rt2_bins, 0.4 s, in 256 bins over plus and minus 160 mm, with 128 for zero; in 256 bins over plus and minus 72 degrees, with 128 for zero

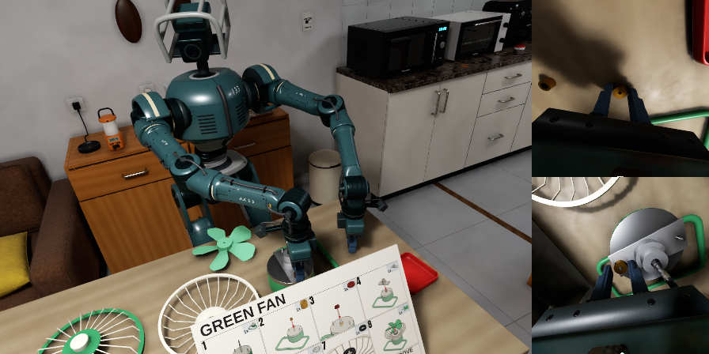R 627 -104 95, 0 0 -100, -88 48 0, 28. L 590 133 16, -1 0 -100, 76 -64 -1, 29. Base. Camera 1121 -482 759, -72 45 -52, 57 81 -9

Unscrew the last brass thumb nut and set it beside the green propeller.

0 128 128 127 128 128 128 255 128 128 128 128 128 128 189 128 128 128
